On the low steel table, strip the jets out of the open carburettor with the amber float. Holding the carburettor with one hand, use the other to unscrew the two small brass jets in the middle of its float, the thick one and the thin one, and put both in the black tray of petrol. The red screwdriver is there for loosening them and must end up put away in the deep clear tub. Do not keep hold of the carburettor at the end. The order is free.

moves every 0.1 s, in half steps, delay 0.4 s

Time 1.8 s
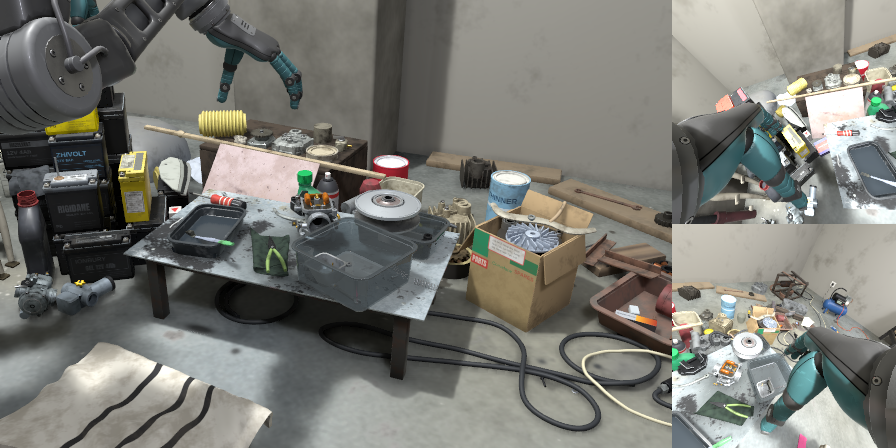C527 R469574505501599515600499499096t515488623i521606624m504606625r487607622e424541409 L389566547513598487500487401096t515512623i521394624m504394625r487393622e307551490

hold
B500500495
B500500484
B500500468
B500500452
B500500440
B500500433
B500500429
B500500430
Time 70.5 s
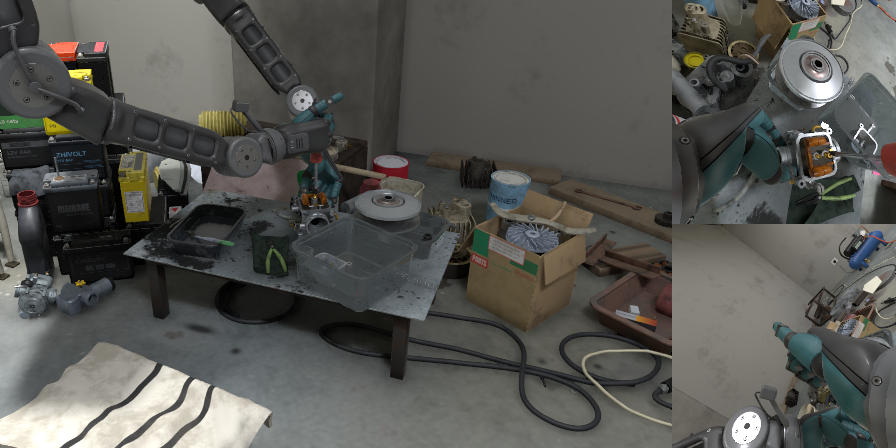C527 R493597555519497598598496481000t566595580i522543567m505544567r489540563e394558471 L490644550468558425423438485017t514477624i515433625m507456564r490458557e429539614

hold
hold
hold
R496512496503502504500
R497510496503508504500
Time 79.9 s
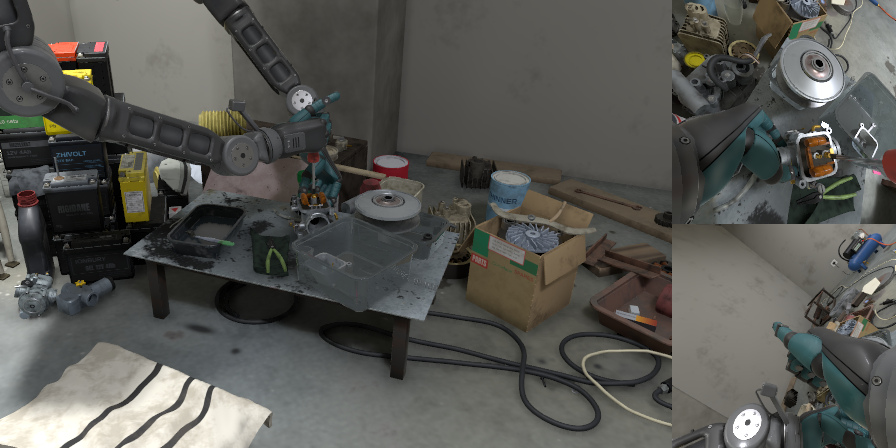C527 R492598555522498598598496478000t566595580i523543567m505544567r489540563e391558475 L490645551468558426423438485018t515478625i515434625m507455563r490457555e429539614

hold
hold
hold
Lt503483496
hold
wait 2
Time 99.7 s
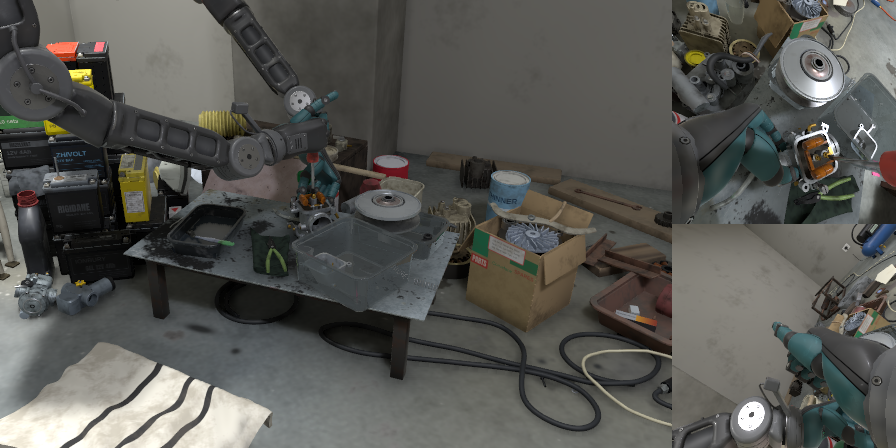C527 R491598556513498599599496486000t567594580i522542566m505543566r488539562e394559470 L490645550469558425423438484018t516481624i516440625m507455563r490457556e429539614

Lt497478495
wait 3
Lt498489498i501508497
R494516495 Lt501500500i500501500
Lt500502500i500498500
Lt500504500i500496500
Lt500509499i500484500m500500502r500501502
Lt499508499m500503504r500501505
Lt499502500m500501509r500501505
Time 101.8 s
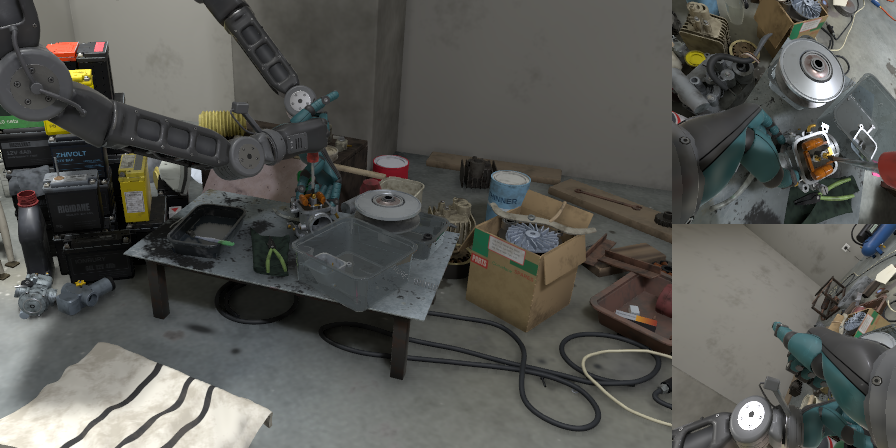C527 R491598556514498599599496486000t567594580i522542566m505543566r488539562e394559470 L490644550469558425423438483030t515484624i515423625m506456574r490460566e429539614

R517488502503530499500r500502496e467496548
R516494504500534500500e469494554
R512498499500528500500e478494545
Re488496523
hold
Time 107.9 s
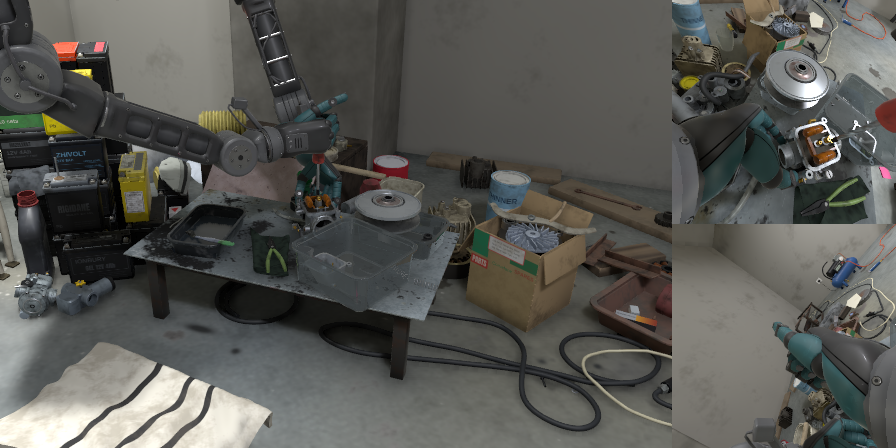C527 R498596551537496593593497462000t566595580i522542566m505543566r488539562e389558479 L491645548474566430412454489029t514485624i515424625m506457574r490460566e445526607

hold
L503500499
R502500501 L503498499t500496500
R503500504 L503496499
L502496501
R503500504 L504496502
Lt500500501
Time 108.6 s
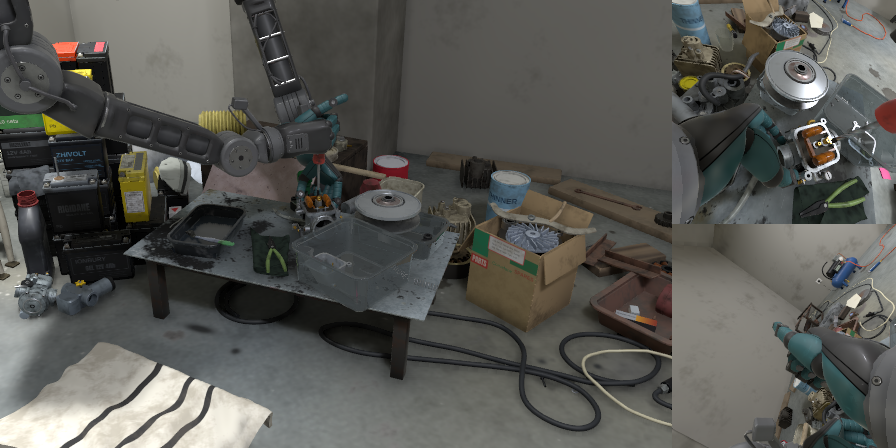C527 R498596551537496593593497462000t566595580i522542566m505543566r488539562e389558480 L491645548475566429412454489027t515482624i515424625m506457574r490460566e445525607

R500500500 Lt500502500
Lt500502500
hold
hold
hold
L502500501
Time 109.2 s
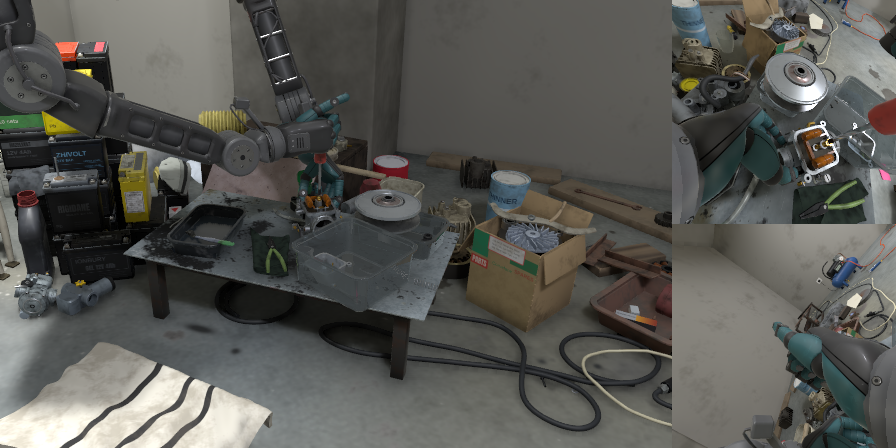C527 R498596552537496593593497462000t566595580i522542566m505543566r488539562e390558480 L492644548475566429412454489026t515481624i515424625m506457574r490460566e445525608

R499500502
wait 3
R501502498
R501508498
R501512498
R500514500
R496520498
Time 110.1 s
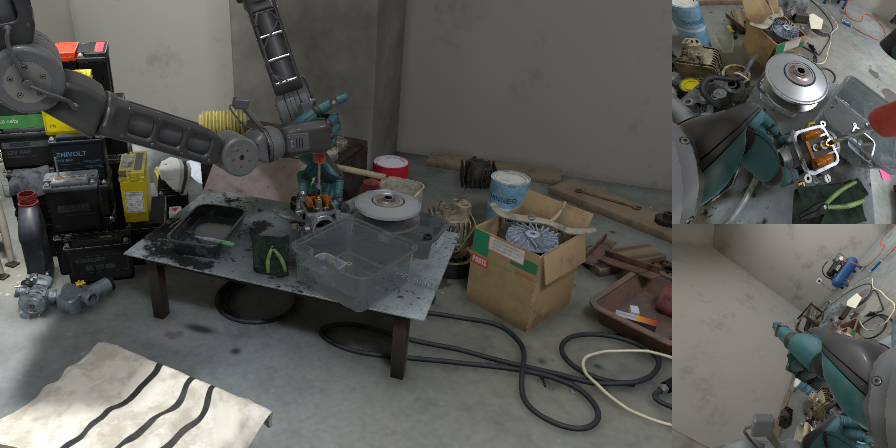C527 R498597552537496593593497462000t566595580i522542566m505543566r488539562e390558480 L492644548475566429412454489026t515482624i515424625m506457574r490460566e445525608

R493522496
R489522495r500502496
R487522494
R486522493
R486522493
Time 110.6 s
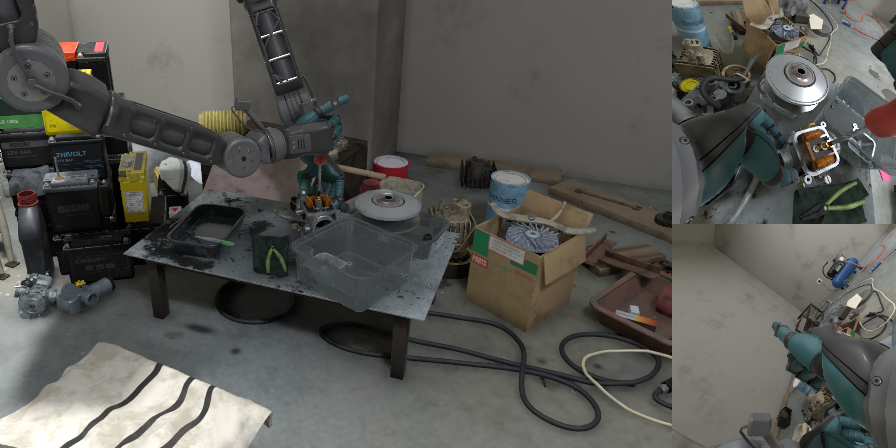C527 R499598552538497593593497462000t567594580i522542566m505543566r488538561e390558481 L492644548475566429412454489026t515482624i515424625m506457574r490460566e445525607

R487524494
hold
hold
hold
hold
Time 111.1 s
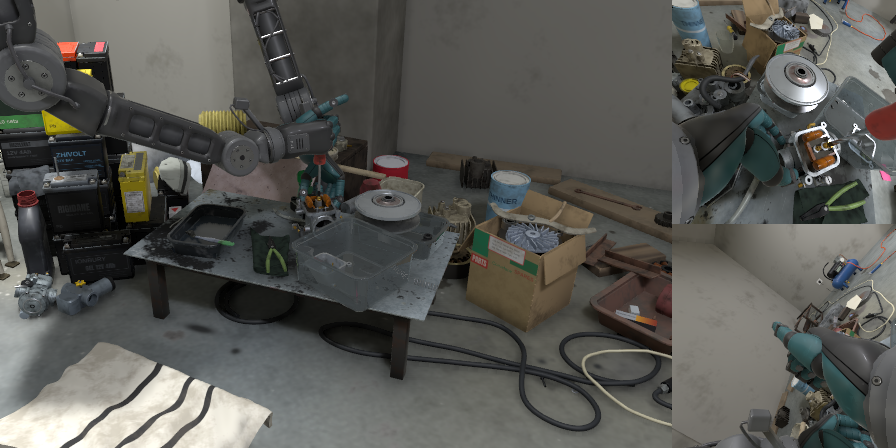C527 R498598553538498593593496462000t567594580i522542566m505543566r489539562e389558481 L492644548475566429412454489027t515482624i515424625m506457574r490460566e445525607

hold
Lt500495500i500505500
hold
Lt500499500i500505500
Lt500498500i500502500
Lt501493499i501506499m500500499r500500499
Lt501486497i501511497m500500497r500500497
Lt502482496i502515496m500500497
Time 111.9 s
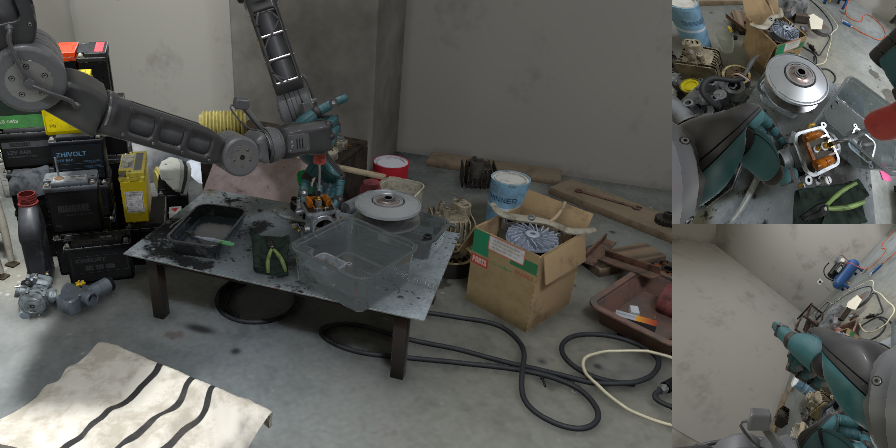C527 R498598553538499593593496462000t567594580i522542566m505543566r489539562e389558481 L492644548475566429412454489023t515480625i515428625m506457574r490460566e445525608

Lt501483496m500500497r500500497
Lt501482496i501512497m500500497r500500497
Lm500500497
Lm500500497r500500497
Li502511497m500500497r500499497
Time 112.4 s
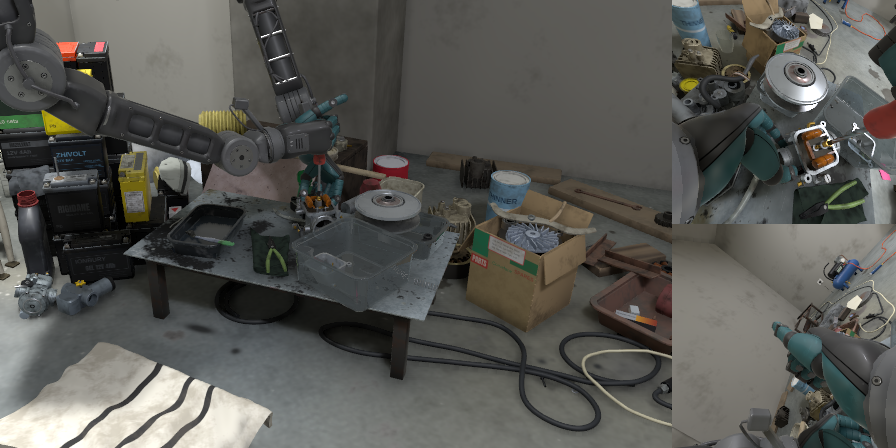C527 R498598553537499593593495463000t567594580i522542566m505543566r489539562e389558481 L492644548475566429412454489017t515478624i516435624m506457571r490460563e445525608

Lm500500497
hold
Lt501483496m500499497r500499498
R488522492508496502500
R484524492508488502500
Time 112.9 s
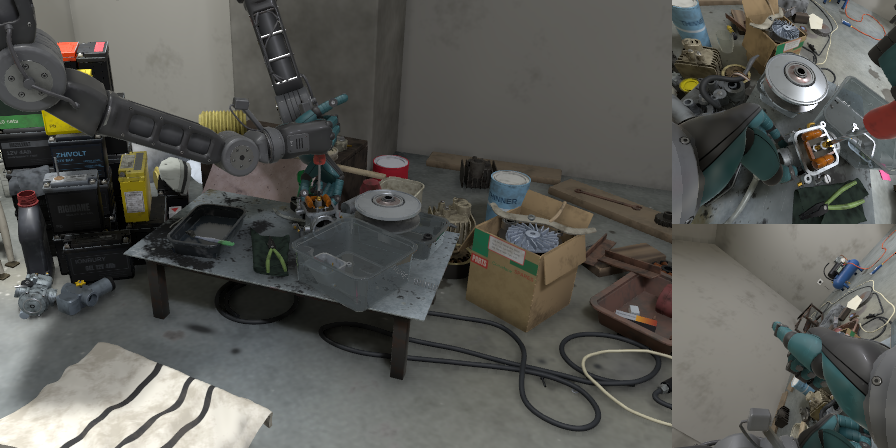C527 R498598553537499593593495463000t567594580i522542566m505543566r489539562e389558481 L492644548475566429412454489017t515478624i516435624m506456565r490459558e445525608

R482524491508482502500 Lm500499499r500499499
R480524490508480502500
R478524491508478502500
R479524494507478504500
R479524492507480504500
R479524492507480504500
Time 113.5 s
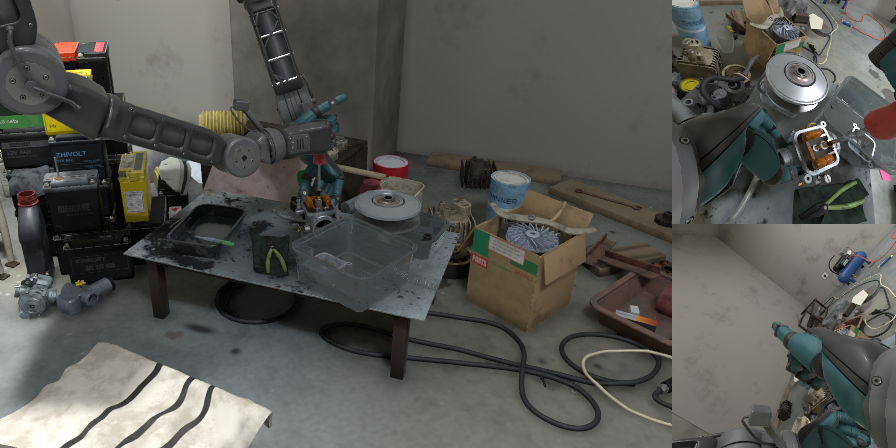C527 R496598553529499596596496471000t567594580i522542566m505543566r489539562e392558475 L492644548475566430412454489018t515478624i516435624m506455563r490457556e445525608

R478524491507478504500
R478526489507478504500
R480526490506478505500
R481524488508478506500
R482524487508478506500
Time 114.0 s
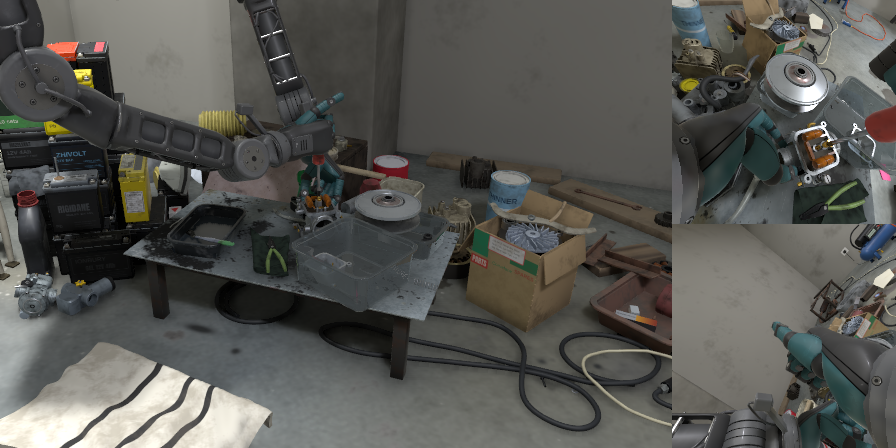C527 R493598553511499599599495489000t567594580i522542566m505543566r489539562e398558466 L492644548475566429412454489018t515478624i516435624m506455562r490457556e445525608

R478524489506478505500
R480524490506482505500
hold
hold
R489522490508496506500
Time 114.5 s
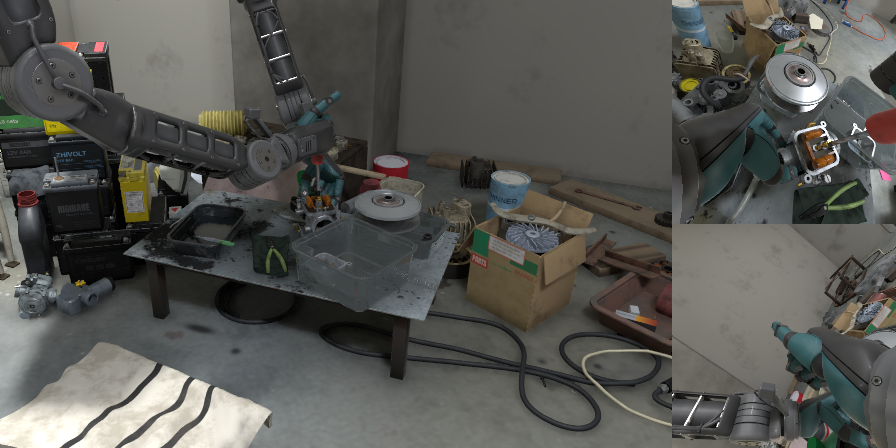C527 R489598553493499600600495507000t568594580i522542566m505543566r489539562e406556460 L492644548475566429412454489018t515478624i516435624m506455562r490457556e445525608

hold
hold
R491524491507496508500
R487522489507488508500
R485524490505482507500
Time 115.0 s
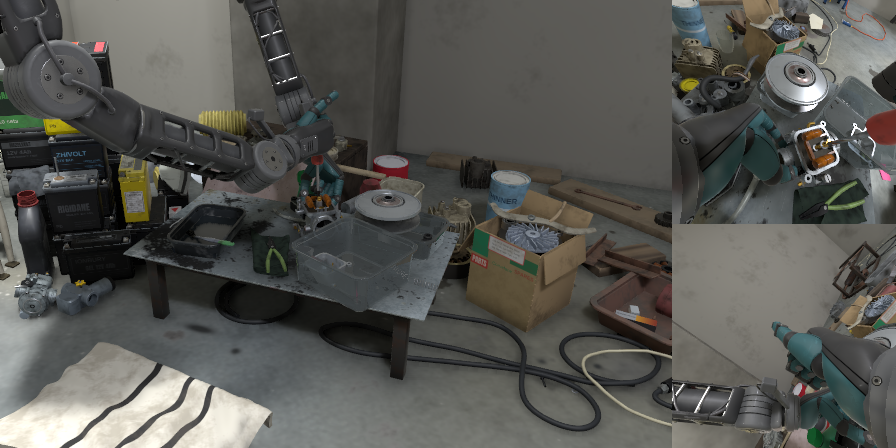C527 R488598552487499599599495513000t568594580i523543566m505543566r489539562e407556459 L492644548475566429412454489018t515478624i516435624m506455562r490457556e445525608

R481524488506480505500
R484522488507480508500
R484522488507480508500
R487522487507482508500
R487522489 Lt500483496i501509497
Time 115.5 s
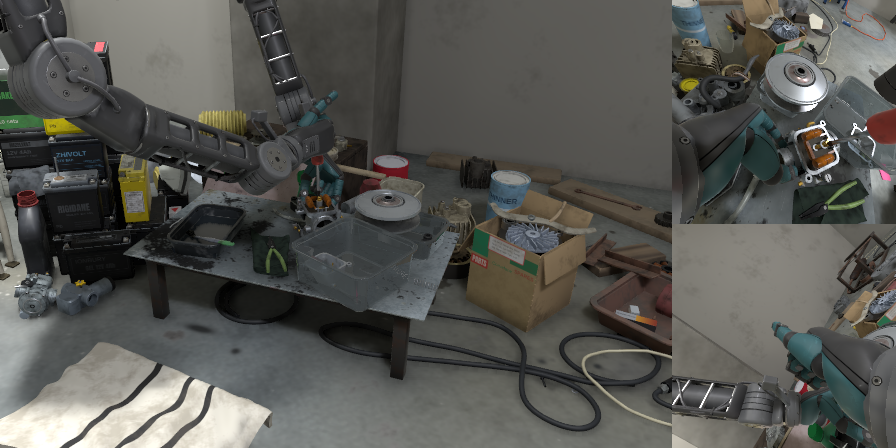C527 R487598552480500598598495520000t568594580i523543566m505544566r489539562e411555457 L492644548475566430412454489018t516478624i516435624m506455562r490457556e445525608

Lt500484496
hold
Lt500482496i502510497
R488522492505494507500 Li502511497
R487522491505488507500
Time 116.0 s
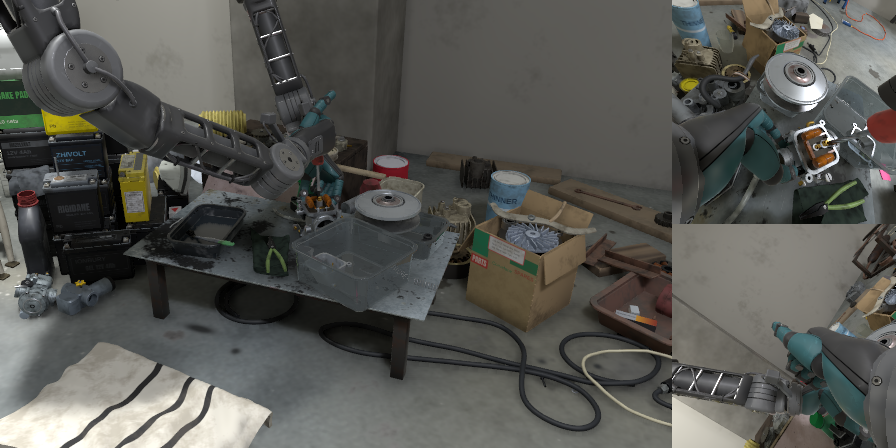C527 R486598551469499595595495531000t568594580i523543566m505544566r489539562e415553457 L492644548475566429412454489018t516478624i516435624m506455562r490457556e445525608

R487520487507484508500
R488520488506482510500
R487522489505482509500
R486522488505482507500
R486520488505486507500
R489520490
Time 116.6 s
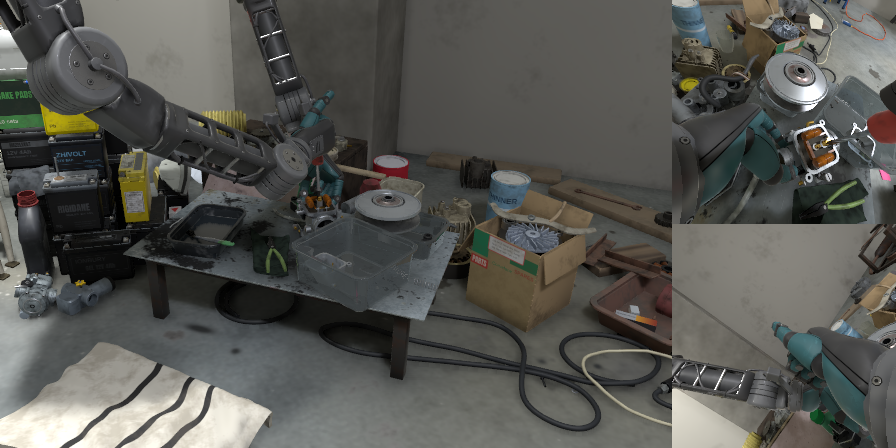C527 R485598550463499593593495537000t568594580i523543566m505544566r489539562e418552457 L492644548475566430412454489018t516478624i516435624m506455562r490457556e445525608

hold
hold
hold
R492518489506492510500
R489518486506486510500
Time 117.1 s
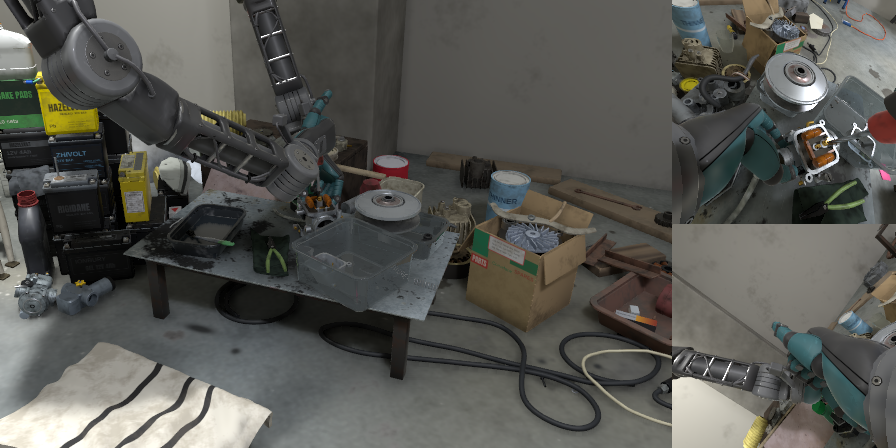C527 R483598550455500589589495545000t568594580i523543566m505544566r489539562e421550458 L492644548475566429412454488018t516478624i516435624m506455562r490457556e445525608

R485518486505482507500
R485516486505480507500
R487516487505480509500
R487516485505480509500
R487516485505482509500
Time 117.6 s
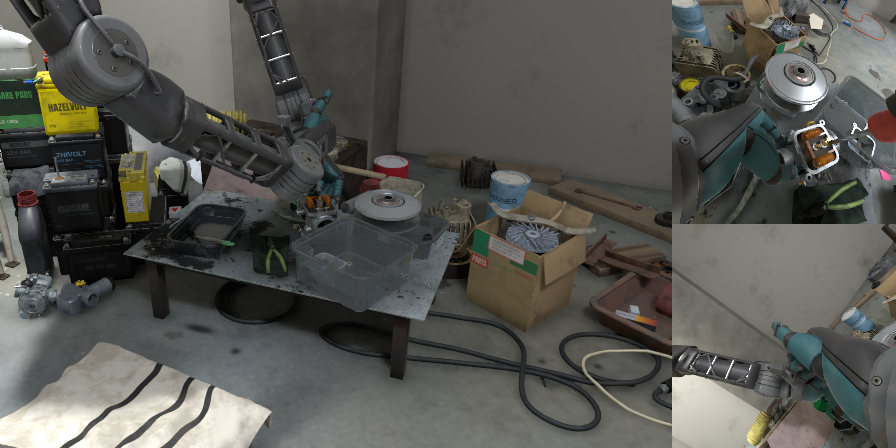C527 R483598549449499586586496551000t568594580i523543566m505544566r489539562e424549459 L492644548475566430412454489018t516478624i516435624m506455562r490457556e445525608

hold
R489516490
hold
hold
R487514489503494508500
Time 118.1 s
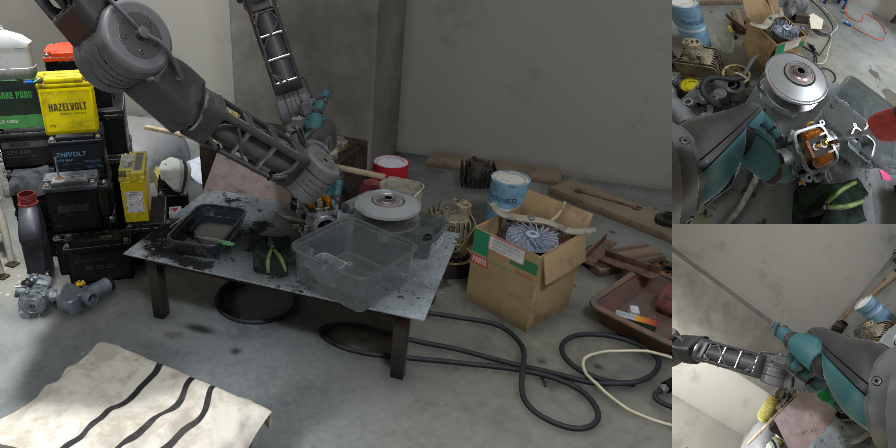C527 R481598548438499579579496562000t568594580i523543566m505543566r489539562e430546465 L492644548475566429412454488018t516478624i516435624m506455562r490457556e445525608

R486512488503488508500
R484510483505484507500
R486508484505482509500
R483506485505486509500
R481506488503492508500
hold
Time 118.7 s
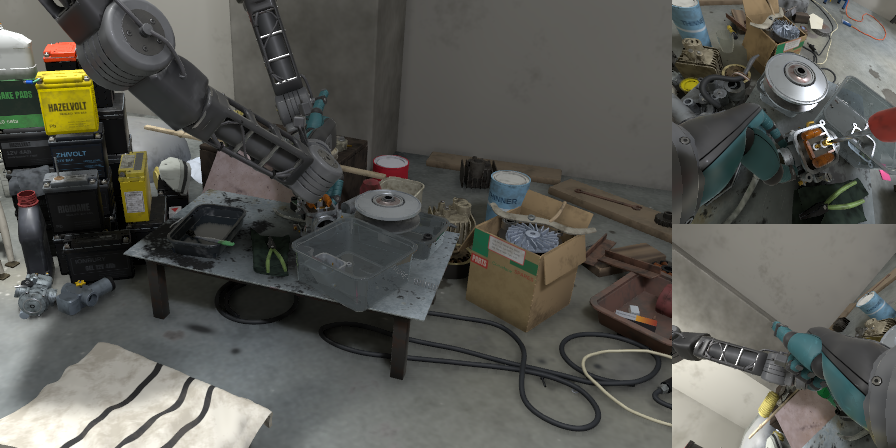C527 R481598547434500575575496566000t568594580i523543566m505543566r489538562e433544468 L492644548475566429412454488018t516478624i516435624m506455562r490457556e445525608

Lt499482496
hold
hold
R487506494e507488530 Lt500490498i501507498
Re505490529 Lt500499500i500501500
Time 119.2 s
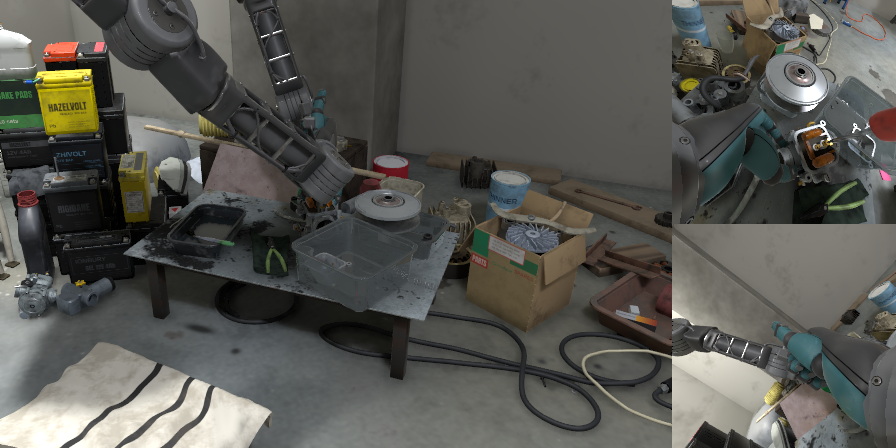C527 R480598545429500570570496571000t568594580i523542566m505543566r489538562e437540474 L492644548475566429412454488018t516477624i516435624m506455562r490457556e445525608

Lt500502500i500498500
Re494508495 Lt500504500i500496500
hold
Li500498500
Li500498501m500501503r500501503
